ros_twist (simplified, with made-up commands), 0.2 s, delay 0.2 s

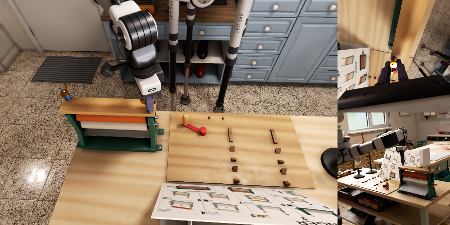R 705 4 245, 0 0 -100, -71 -71 0, 18. Base. Camera 1031 213 707, -55 -25 -80, -38 92 -2

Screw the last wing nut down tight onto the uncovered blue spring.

twist: {linear: {x: 0.001, y: 0.002, z: 0.005}, angular: {x: -0.02, y: 0.02, z: -1.99}}
gripper: {position: 0.010}
cmd_vel: {linear: {x: 0.000, y: 0.000}, angular: {z: 0.00}}
